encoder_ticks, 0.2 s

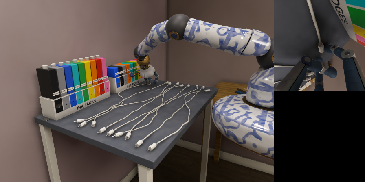R joints -16 69 -45 65 10 45 71, 680 -207 12, 11 -57 -82, 17 -80 58, 33, tips 0 29 103, 19 12 147, -19 11 147. Torso joints 536. Base. Camera 36 803 352, 57 -76 -31, -81 -59 -4
1870,2835,1538,2789,2159,2556,2860,33,0,29,103,19,12,147,-19,11,147,536,0,0,2048

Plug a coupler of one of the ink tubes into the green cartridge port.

1870,2835,1538,2789,2159,2556,2860,33,0,29,102,20,12,147,-19,12,147,536,0,0,2048
